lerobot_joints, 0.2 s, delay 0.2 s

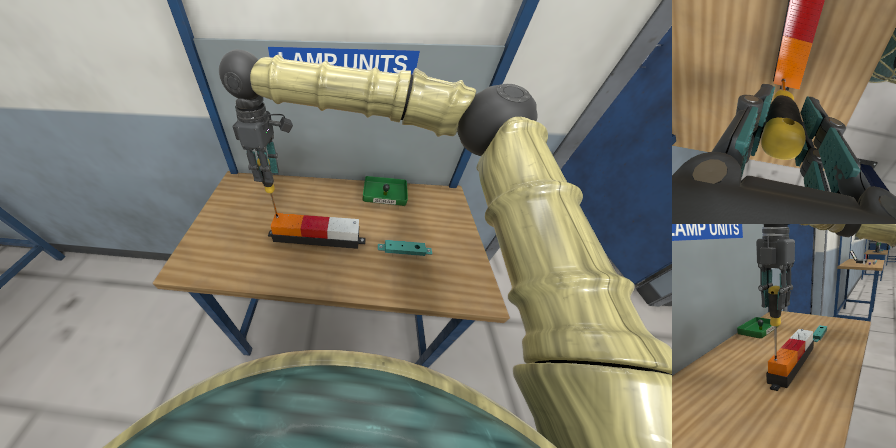R joints 101 4 92 87 -80 -93 -2, 672 253 256, 1 0 -100, -100 7 -1, 32. Torso joints 667. Camera 128 8 656, 68 7 -73, 10 -99 0
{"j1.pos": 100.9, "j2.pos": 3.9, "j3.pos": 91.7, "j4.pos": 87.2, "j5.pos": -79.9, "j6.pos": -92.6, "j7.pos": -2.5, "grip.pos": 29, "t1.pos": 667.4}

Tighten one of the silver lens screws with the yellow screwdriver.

{"j1.pos": 102.5, "j2.pos": 3.5, "j3.pos": 89.1, "j4.pos": 86.6, "j5.pos": -77.6, "j6.pos": -91.0, "j7.pos": 43.5, "grip.pos": 21, "t1.pos": 667.9}
